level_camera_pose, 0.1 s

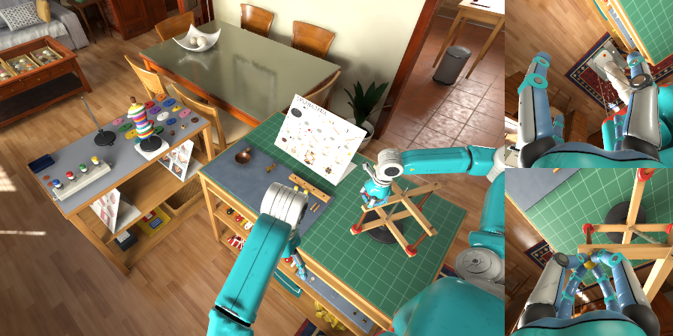R 411 864 577, 1 100 1, 89 -1 -45, 12, tips 0 -11 122, 13 0 122, 0 14 122, -12 0 122. L 48 641 280, 0 100 0, 66 0 75, 126, tips 0 73 123, 73 0 123, 0 -73 123, -73 0 123. Base. Camera 1133, -2 76 65, 100 2 0
R603716394501600501589499455012t500500500i500500500m500500500r500500500 L512660320500600500566500575126t500500500i500500500m500500500r500500500 B500500500

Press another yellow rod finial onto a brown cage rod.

R603717394502600501589499455000t501518489i471502478m502470477r527502480
